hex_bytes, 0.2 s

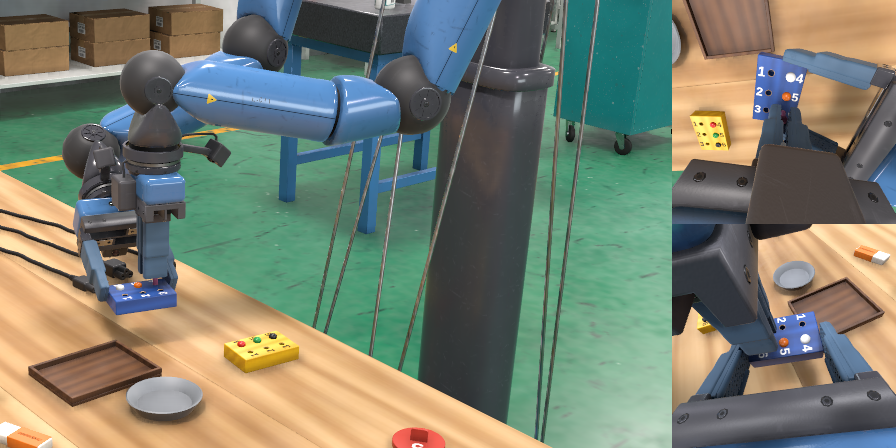R -215 510 1204, 40 50 -77, -89 0 -46, 74. L -196 488 1208, -1 100 0, -46 0 89, 8. Camera 579, 2 33 94, 100 -5 0

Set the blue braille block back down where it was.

80080080080080080056280080180F800800800FF5
